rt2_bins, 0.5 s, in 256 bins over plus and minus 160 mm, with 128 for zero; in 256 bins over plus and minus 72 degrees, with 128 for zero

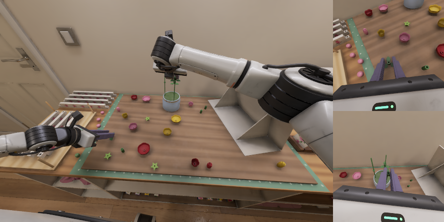R 682 46 255, 76 -9 -64, -12 -99 0, 12. L 437 357 33, 62 -19 -76, -29 -96 0, 28. Base. Camera 151 12 518, 71 11 -69, 15 -99 0

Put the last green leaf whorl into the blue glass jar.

0 128 128 123 128 128 128 239 128 128 126 128 128 128 240 128 128 128
